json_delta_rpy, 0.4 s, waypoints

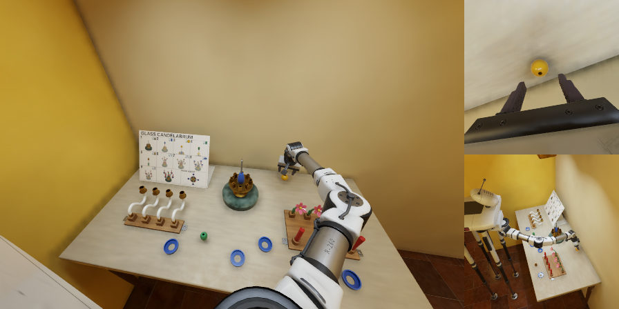R 972 -19 849, 34 1 -94, -1 100 0, 65. Base. Camera 250 32 1483, 73 29 -62, 37 -93 0

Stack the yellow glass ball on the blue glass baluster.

{"arm": {"position": {"x": -1.2, "y": 0.3, "z": -50.0}, "rotation": {"roll": 0.0, "pitch": -0.1, "yaw": 0.0}}}
